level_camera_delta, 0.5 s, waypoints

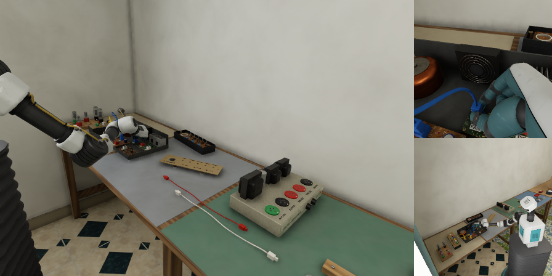R -378 475 1215, -43 76 48, 70 -6 72, 0, tips 18 36 123, 16 56 125, 7 45 63, -10 43 56, -22 41 51. Base. Camera 522, 2 35 94, 100 -5 0

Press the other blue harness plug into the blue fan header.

R499520497498500500501t503537480i508463478m500500500r500500500l500500500 B500500500
